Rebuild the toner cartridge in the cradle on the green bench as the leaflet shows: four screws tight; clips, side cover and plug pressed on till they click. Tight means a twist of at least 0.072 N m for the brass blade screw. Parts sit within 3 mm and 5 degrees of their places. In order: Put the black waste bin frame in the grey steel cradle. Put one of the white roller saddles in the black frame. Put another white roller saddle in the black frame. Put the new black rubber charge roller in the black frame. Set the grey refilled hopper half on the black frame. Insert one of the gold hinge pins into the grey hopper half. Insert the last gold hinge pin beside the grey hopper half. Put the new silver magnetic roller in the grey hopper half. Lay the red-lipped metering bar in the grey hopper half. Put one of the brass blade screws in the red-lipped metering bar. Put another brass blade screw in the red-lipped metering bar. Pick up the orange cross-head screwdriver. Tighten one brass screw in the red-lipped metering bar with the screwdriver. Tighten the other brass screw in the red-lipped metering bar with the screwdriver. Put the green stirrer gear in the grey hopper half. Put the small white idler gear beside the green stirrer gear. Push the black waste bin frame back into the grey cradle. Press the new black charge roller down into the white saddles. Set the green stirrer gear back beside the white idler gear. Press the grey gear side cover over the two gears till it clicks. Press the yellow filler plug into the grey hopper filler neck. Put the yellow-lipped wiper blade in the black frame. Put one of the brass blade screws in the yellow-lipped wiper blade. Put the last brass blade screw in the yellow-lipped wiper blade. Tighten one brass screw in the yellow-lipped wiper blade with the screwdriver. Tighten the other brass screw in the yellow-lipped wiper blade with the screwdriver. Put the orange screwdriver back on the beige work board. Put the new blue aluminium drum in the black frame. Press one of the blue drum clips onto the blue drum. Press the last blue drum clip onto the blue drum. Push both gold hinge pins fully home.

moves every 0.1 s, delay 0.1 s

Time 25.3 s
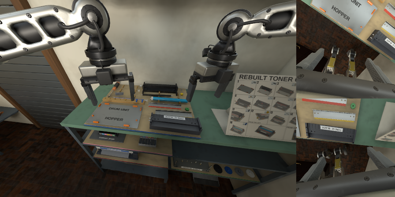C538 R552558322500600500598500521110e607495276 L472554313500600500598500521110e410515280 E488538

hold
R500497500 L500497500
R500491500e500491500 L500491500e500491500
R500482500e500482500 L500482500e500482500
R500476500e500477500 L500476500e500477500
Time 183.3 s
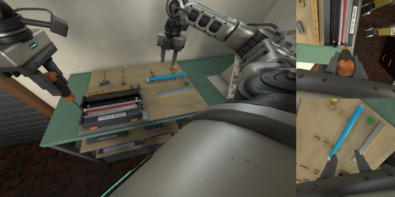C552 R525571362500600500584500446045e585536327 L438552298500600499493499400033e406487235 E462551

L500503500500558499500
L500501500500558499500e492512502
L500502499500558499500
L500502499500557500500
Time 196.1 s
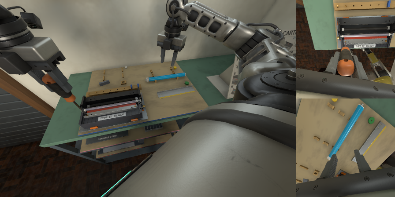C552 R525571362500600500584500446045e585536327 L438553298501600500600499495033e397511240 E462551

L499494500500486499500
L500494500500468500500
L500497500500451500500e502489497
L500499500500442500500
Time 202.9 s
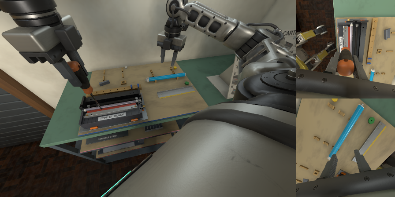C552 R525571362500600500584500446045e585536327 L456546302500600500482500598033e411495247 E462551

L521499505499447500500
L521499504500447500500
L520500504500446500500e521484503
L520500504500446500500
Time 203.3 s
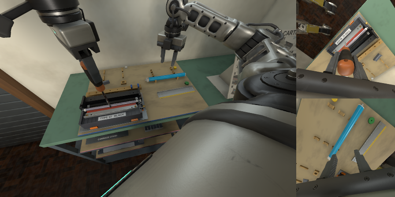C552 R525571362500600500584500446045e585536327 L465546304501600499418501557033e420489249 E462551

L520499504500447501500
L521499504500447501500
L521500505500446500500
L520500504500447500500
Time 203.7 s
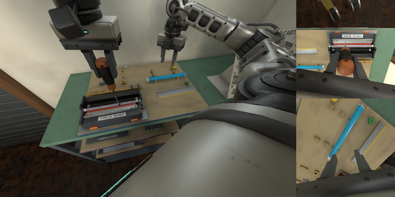C552 R525571362500600500584500446045e585536327 L474546306500600499402500482033e430483250 E462551

L520500504500447500500
L519500504500449501500e530488500
L518500504499453501500e529490500
L515499504500460500500e524493500
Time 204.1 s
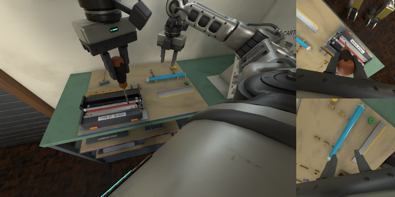C552 R525571362500600500584500446045e585536327 L482546308500600499442499419033e442479251 E462551

L512500503500468500500
L508505501500479500500
L504510501500489500500
L501508500
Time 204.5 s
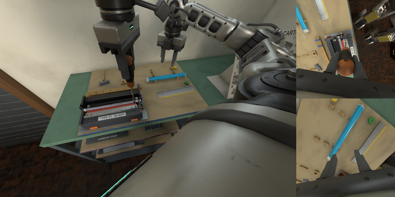C552 R525571362500600500584500446045e585536327 L487548309500600499479499402033e447478251 E462551

L500503500500499500500
hold
hold
L500504500499500500500
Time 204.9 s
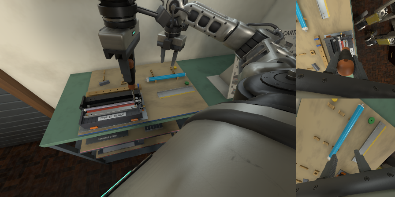C552 R525571362500600500584500446045e585536327 L487549309500600499481499402033e447478251 E462551

L500507500499499500500
L501508500
L500507500500504500500
L500505500500525500500
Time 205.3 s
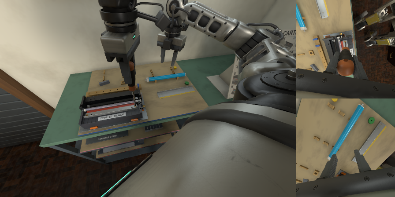C552 R525571362500600500584500446045e585536327 L487552309500600499482499402033e447479252 E462551

L500504499500547500500
L500504499499559500500
L499504499499561500500
L499504499499561500500
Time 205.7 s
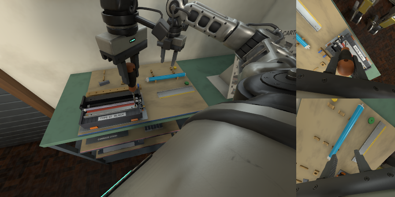C552 R525571362500600500584500446045e585536327 L487552309499600499424499435033e442484255 E462551

L499504499499562500500
L499504499499562500500e490514507
L499504500499561500500e490513506
L499504500499561500500e490514506
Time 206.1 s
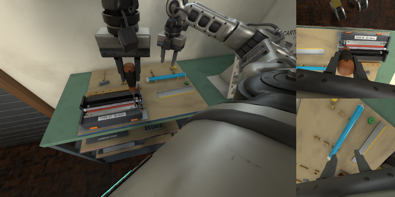C552 R525571362500600500584500446045e585535327 L487552309499600500402499519033e437489258 E462551

L499504500499561500500e490515506
L498504500500562500500e490515505
L498504500500562500500e491515505
L499504500500561500500e492514505
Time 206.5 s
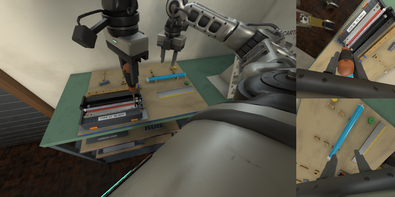C552 R525571362500600500584500446045e585536327 L487552309499600501453499588033e433495260 E462551

L499504501500561500500
L499504501500561500500
L499504501500561500500
L500504501500562500500
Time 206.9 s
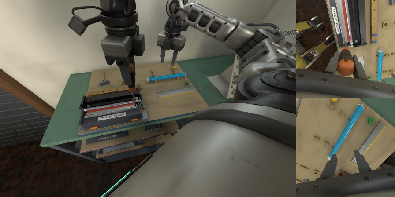C552 R525571362500600500584500446045e585536327 L487552309500600502539499592033e431500262 E462551

L500504501500562500500
L500504501500561500500
L500504501500557500500
L500504501500537500500
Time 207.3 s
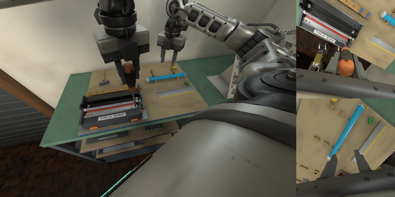C552 R525571362500600500584500446045e585536327 L487552309501600501596499528033e430505264 E462551

hold
hold
hold
L500499501500494500500
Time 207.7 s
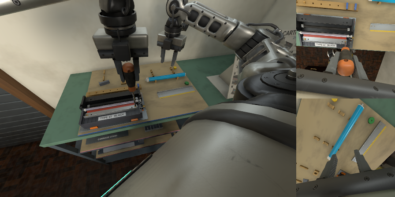C552 R525571362500600500584500446045e585536327 L487552309501600501600499506033e430506264 E462551

L500495501500485500500
L500494500500468500500e501489496
L500497499500451500500e502487496
L500499499500443500500
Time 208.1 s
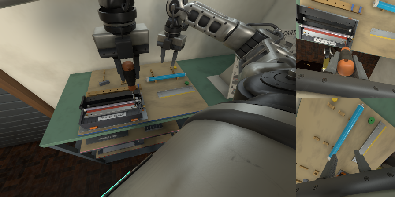C552 R525571362500600500584500446045e585535327 L487550309500600501592499539033e431502263 E462551

L500500500500441500500
L500500500500441500500
L500500500500441500500
L500500499500441500500e505486495
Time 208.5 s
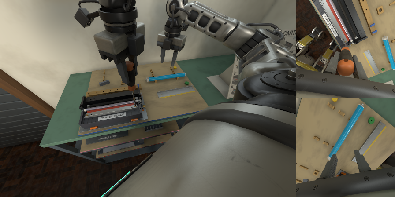C552 R525571362500600500584500446045e585536327 L487551309499600501529499596033e432498261 E462551

L500499500501441500500
L500499500501441500500
L501500500500441500500
L501500500500441500500
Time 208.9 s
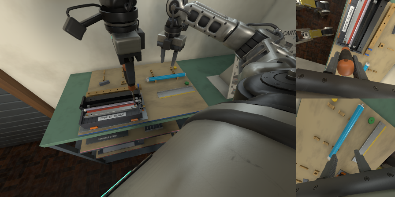C552 R525572362500600500584500446045e585536327 L487551309499600501446499584033e435493259 E462551

L500500500500441500500e510486494
L500499500500441500500
L500499500500441500500
L501500500500441500500
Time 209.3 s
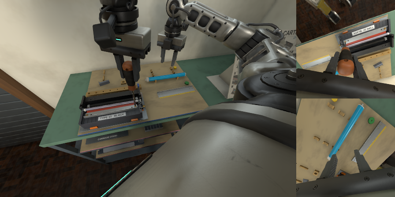C552 R525571362500600500584500446045e585536327 L487550309499600499401499512033e439487257 E462551

L500500501500441501500
L500500501500441501500
L500499500500441500500
L500500500500441500500e514486491
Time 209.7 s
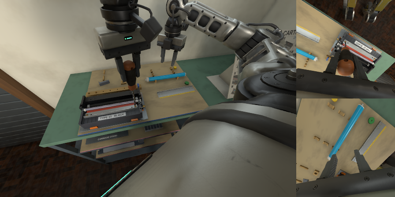C552 R525571362500600500584500446045e585536327 L487550309499600498427498432033e443482254 E462551

L500501500500445500500
L500504500500466500500
L500508500500492500500
L500507500500523500500
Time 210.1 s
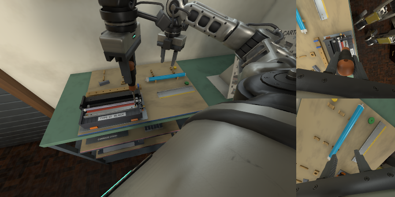C552 R525571362500600500584500446045e585536327 L487552309500600499481499402033e447479252 E462551

L500504499499547500500
L500504499499559500500
L499504499499562500500
L499504499499562500500
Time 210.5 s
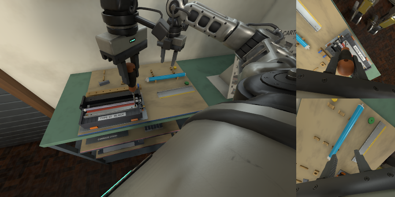C552 R525571362500600500584500446045e585536327 L487552309499600499424499435033e442484255 E462551

L499504499499562500500e488513507
L499504500499562500500e489513506
L499503500499561500500e489514506
L499503500500561500500
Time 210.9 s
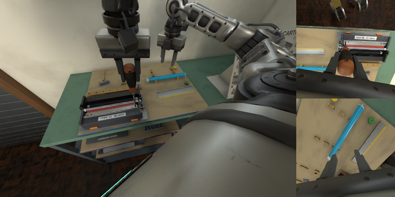C552 R525572362500600500584500446045e585536327 L487552309498600499402499519033e437489258 E462551

L499503500500562500500
L499503500500562500500
L499503501499562500500
L498503501499562500500
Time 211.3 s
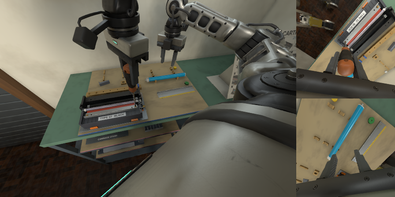C552 R525572362500600500584500446045e585536327 L487552308498600501453498588033e434495260 E462551

L499503501500561499500e493513504
L499503500500561499500
L500503501500562500500
L500503501500562500500
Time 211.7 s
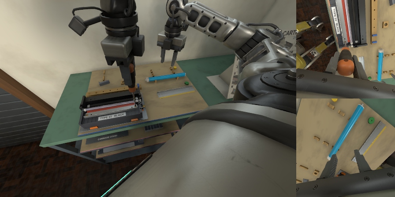C552 R525571362500600500584500446045e585536327 L487552309500600502539499592033e431500262 E462551

L500503501500562500500
L500503501500562499500
L500503501499561499500
L500504501499561500500
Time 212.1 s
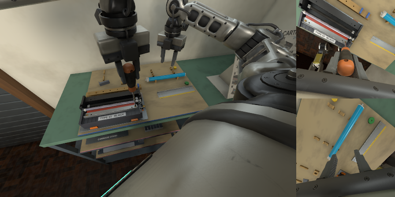C552 R525571362500600500584500446045e585536327 L487552309501600501596499527033e430506264 E462551

L500504500500558500500
L500504500500537499500
L500503500499514499500
L500503501499503500500
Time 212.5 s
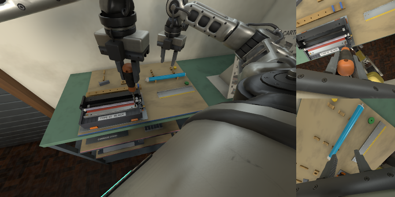C552 R525571362500600500584500446045e585536327 L487552309501600501593499463033e430508265 E462551

hold
hold
L500499500500494500500e500495498
L500495500500485500500
